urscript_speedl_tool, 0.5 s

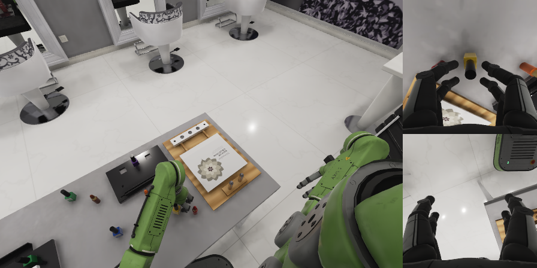R 443 688 292, 0 100 0, -96 0 -28, 126, tips 18 -74 147, 18 74 147, -18 74 147, -18 -74 147. L -95 784 259, 0 100 -1, -95 0 31, 42, tips 18 29 146, 18 -29 147, -18 -29 147, -18 29 147. Base. Head -15 52. Camera 838, 0 79 62, 100 0 0

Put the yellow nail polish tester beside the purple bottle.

speedl(in_tool([0.000, 0.001, -0.001, 0.00, 0.00, 0.00]), a=5) # right
rq_move(0) # right
set_thumb([0.000, 0.000, 0.000]) # right
set_index([0.000, 0.000, 0.000]) # right
set_middle([0.000, 0.000, 0.000]) # right
set_ring([0.000, 0.000, 0.000]) # right
speedl(in_tool([0.000, 0.001, 0.032, 0.00, 0.00, 0.00]), a=5) # left
rq_move(172) # left
set_thumb([0.000, -0.003, 0.000]) # left
set_index([0.000, 0.003, 0.000]) # left
set_middle([0.000, 0.002, 0.000]) # left
set_ring([0.000, -0.002, 0.000]) # left
set_base([0.000, 0.000, 0.000])
set_head([0.00, 0.00])
